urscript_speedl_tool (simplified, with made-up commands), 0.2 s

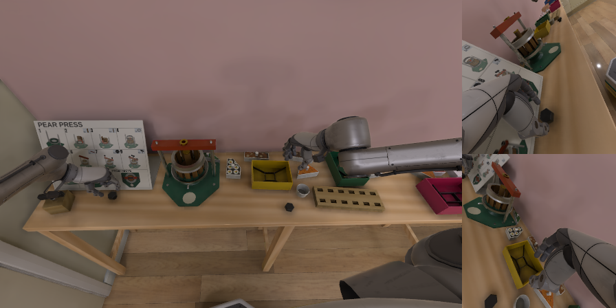R 220 542 448, 0 100 -1, -52 0 85, 39, tips 14 23 134, 25 78 136, 7 78 135, -11 79 131. L -487 706 430, 0 100 0, -87 0 -49, 27, tips 14 -21 134, 16 -81 135, 7 -47 80, -11 -43 72. Base. Head -15 48. Camera 1599, 0 75 67, 100 0 0

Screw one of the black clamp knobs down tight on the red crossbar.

right: speedl(in_tool([0.000, 0.000, 0.000, 0.00, 0.00, 0.00]), a=5)
right: rq_move(159)
right: set_thumb([0.000, 0.000, 0.000])
right: set_index([0.000, 0.000, 0.000])
right: set_middle([0.000, 0.000, 0.000])
right: set_ring([0.000, 0.000, 0.000])
left: speedl(in_tool([-0.002, 0.002, 0.045, -0.04, -0.02, 0.07]), a=5)
left: rq_move(205)
left: set_thumb([0.003, -0.012, 0.000])
left: set_index([0.002, 0.010, 0.000])
left: set_middle([0.000, 0.000, 0.000])
left: set_ring([0.000, 0.000, 0.000])
set_base([0.000, 0.000, 0.00])
set_head([0.00, 0.00])
